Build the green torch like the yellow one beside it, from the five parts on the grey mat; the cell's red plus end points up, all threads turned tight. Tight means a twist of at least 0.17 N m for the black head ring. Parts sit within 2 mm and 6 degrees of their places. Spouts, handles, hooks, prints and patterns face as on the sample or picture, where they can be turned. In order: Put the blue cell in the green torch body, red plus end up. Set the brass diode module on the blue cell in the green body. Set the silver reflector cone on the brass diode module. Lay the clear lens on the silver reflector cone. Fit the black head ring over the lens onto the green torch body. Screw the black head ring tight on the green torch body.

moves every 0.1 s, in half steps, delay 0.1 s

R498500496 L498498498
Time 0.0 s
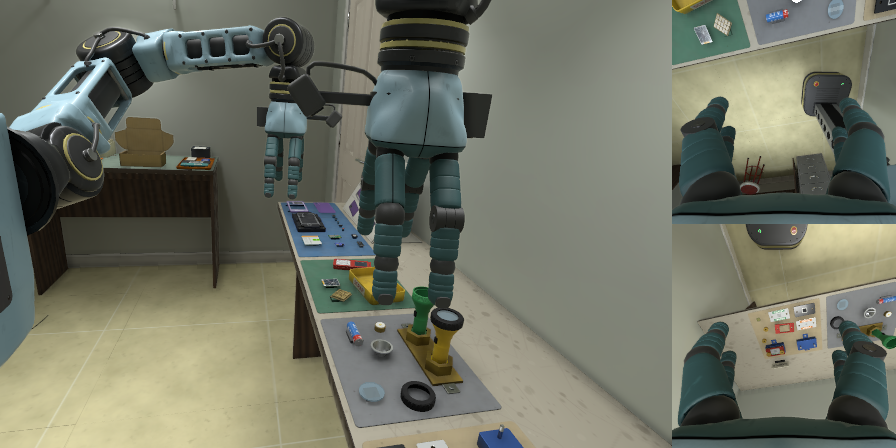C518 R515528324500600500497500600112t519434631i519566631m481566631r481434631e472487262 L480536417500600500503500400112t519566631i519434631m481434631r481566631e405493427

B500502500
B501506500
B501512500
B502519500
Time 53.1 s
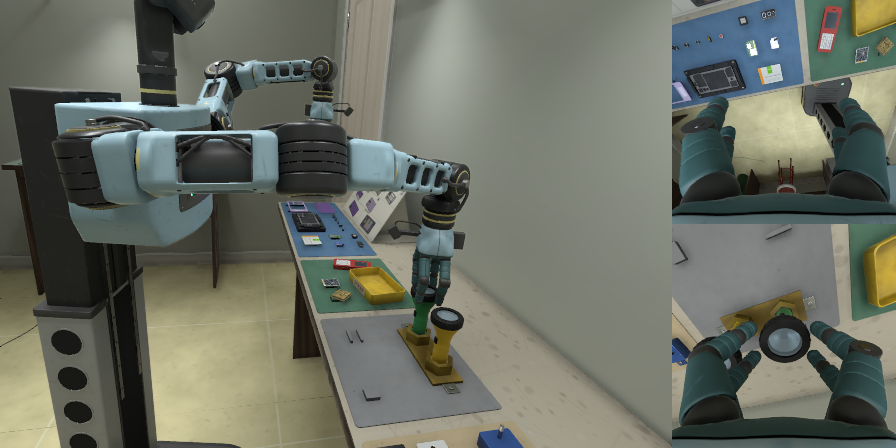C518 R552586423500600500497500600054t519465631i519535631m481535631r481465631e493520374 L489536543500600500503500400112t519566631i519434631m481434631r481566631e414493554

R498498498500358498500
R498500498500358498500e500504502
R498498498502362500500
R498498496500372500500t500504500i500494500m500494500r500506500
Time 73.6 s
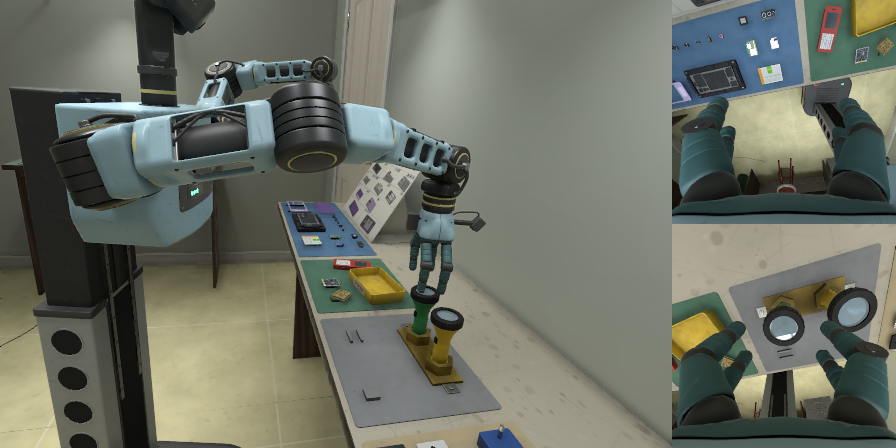C518 R550576423500600500499500400088t519447631i519551632m481551632r481449632e491508375 L489536543500600500503500400112t519566631i519434631m481434631r481566631e414493554

R432426503e476444468
R448442502
R468466500
hold
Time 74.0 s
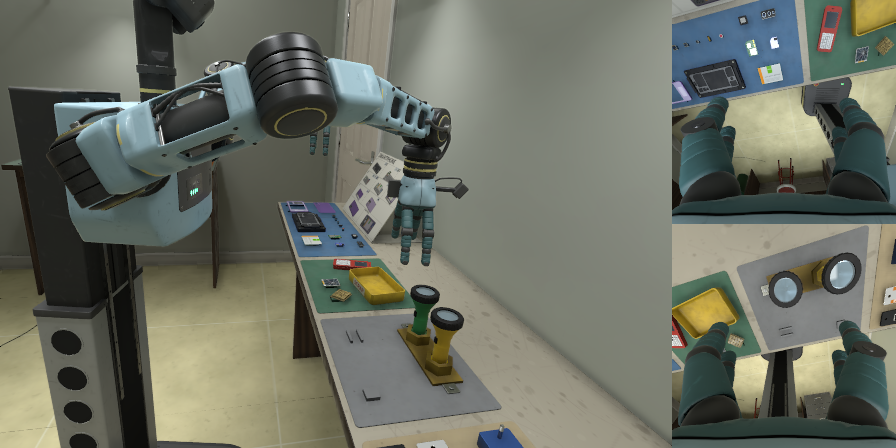C518 R539563424500600500499500400112t518434631i519566631m481566631r481434631e486497369 L489535543500600500503500400112t519566631i519434631m481434631r481566631e414493554

hold
hold
hold
hold
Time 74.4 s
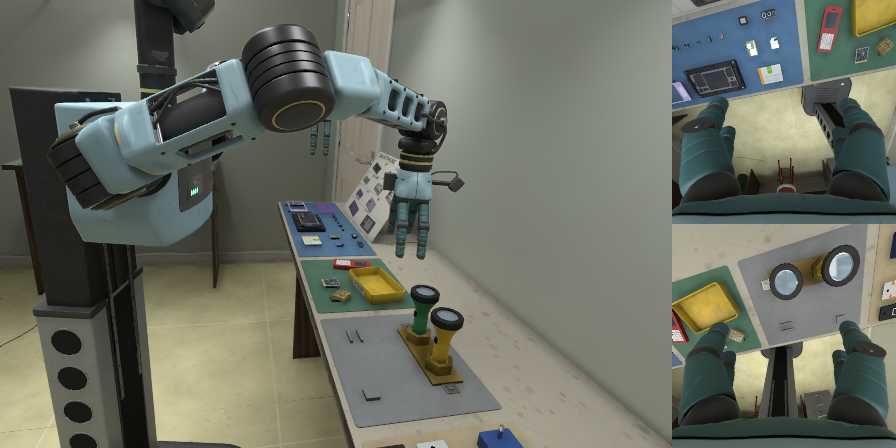C518 R538561424500600500499500400112t518434631i519566631m481566631r481434631e486496368 L489536543500600500503500400112t519566631i519434631m481434631r481566631e414493554

hold
hold
hold
hold
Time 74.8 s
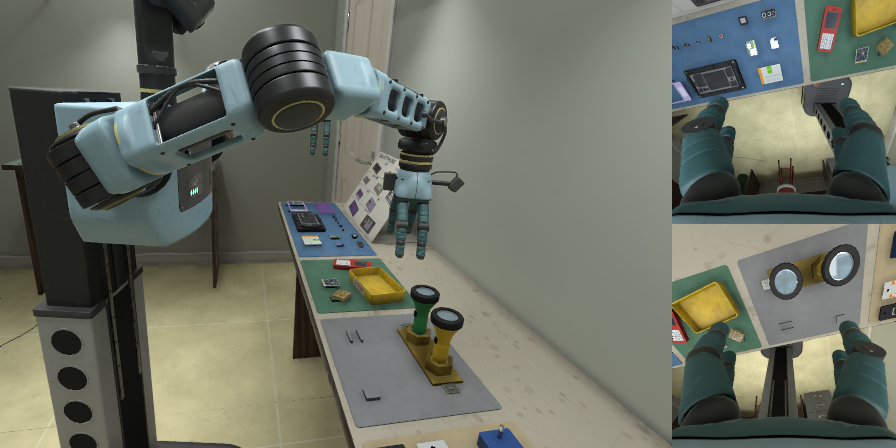C518 R538561424500600500499500400112t518434631i519566631m481566631r481434631e486496368 L489536543500600500503500400112t519566631i519434631m481434631r481566631e414493554

hold
hold
hold
hold
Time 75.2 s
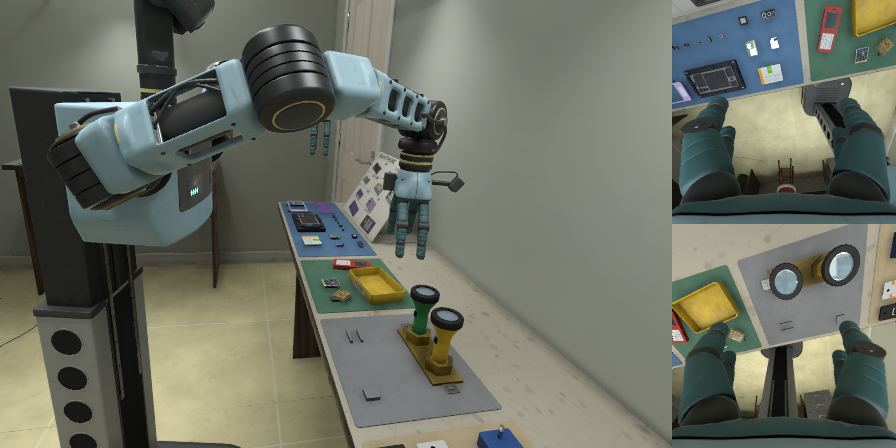C518 R538561424500600500499500400112t518434631i519566631m481566631r481434631e486496368 L489536543500600500503500400112t519566631i519434631m481434631r481566631e414493554

done
